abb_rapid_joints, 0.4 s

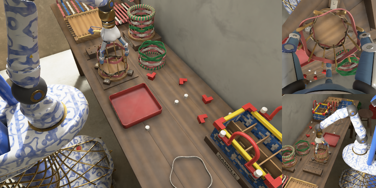R joints -20 16 3 110 -2 54 1, 440 157 137, 1 -1 -100, 92 40 0, 137, tips 0 -83 146, 72 41 145, -56 31 148. Torso joints 475. Base. Camera 195 -593 757, 29 56 -77, 88 -48 -1
MoveAbsJ [-20.4,16.0,2.9,110.0,-2.1,53.9,0.9], vmax, fine, tool0;
g_MoveTo 136.7;
Set_thumb [0.0,-82.7,145.7];
Set_index [71.5,40.5,145.1];
Set_middle [-55.9,31.3,147.6];
Set_torso [475.4];
Set_base [0.0,0.0,0.0];

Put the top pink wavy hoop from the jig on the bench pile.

MoveAbsJ [-20.4,15.2,3.1,107.4,-1.9,58.3,0.7], vmax, fine, tool0;
g_MoveTo 121.8;
Set_thumb [-1.0,-48.6,151.8];
Set_index [16.6,8.4,146.1];
Set_middle [-7.8,13.2,139.7];
Set_base [-0.2,0.0,0.0];
